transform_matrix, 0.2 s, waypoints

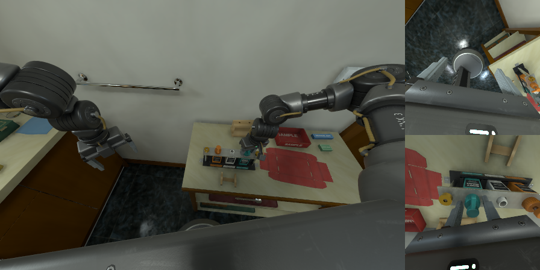R 446 -277 956, 12 1 -99, -10 100 0, 44. L 401 261 1103, 0 0 -100, 47 -88 0, 110. Camera 125 -10 1539, 61 -8 -79, -13 -99 0
right matrix: -0.988 -0.099 0.121 0.446 -0.098 0.995 0.015 -0.277 -0.122 0.003 -0.993 0.956; gripper: 0.044
left matrix: 0.881 0.473 0.000 0.401 0.473 -0.881 -0.002 0.261 -0.001 0.001 -1.000 1.103; gripper: 0.110

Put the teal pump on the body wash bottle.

right matrix: -0.972 -0.202 0.118 0.446 -0.201 0.979 0.027 -0.278 -0.121 0.003 -0.993 0.969
